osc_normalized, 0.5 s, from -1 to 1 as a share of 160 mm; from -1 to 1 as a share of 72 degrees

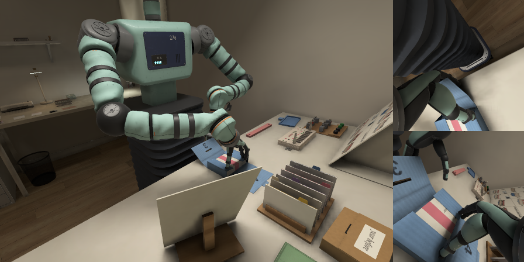R 413 19 38, 0 -1 -100, 6 100 -1, 79, tips 12 -6 105, 17 87 105, 3 84 106. L 287 84 37, 65 0 -76, 69 42 59, 60, tips 13 -3 104, 17 -76 105, 4 -75 105. Base. Camera 749 -455 422, -69 60 -41, 68 73 -6

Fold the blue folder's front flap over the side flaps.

[0.000, 0.000, 0.000, 0.000, 0.000, 0.000, -0.88, 0.000, 0.000, 0.000, 0.000, 0.000, 0.000, 0.000, 0.000, 0.000, 0.168, 0.021, 0.112, -0.011, -0.006, 0.013, -0.48, 0.000, 0.000, 0.000, 0.000, 0.000, 0.000, -0.007, -0.002, 0.000, 0.000, 0.000, 0.000]
